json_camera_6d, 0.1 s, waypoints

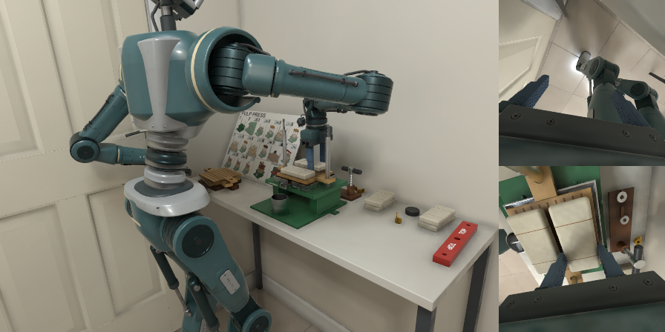R 226 -8 1074, 7 95 29, 77 -24 60, 54. L -264 172 1253, 11 97 20, 82 3 -57, 110. Base. Camera 1239, -7 -95 -30
{"right": {"position": [0.226, -0.008, 1.074], "rotation": [-0.640, -0.181, 0.747, 0.765, -0.243, 0.597], "gripper": 0.054}, "left": {"position": [-0.264, 0.172, 1.253], "rotation": [0.560, -0.227, 0.797, 0.821, 0.026, -0.570], "gripper": 0.110}, "base": [0.000, 0.000, 0.000]}

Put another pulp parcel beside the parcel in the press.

{"right": {"position": [0.226, 0.002, 1.077], "rotation": [-0.639, -0.175, 0.749, 0.765, -0.248, 0.595], "gripper": 0.058}, "left": {"position": [-0.265, 0.172, 1.253], "rotation": [0.560, -0.228, 0.797, 0.821, 0.024, -0.570], "gripper": 0.110}, "base": [0.000, 0.001, 0.001]}
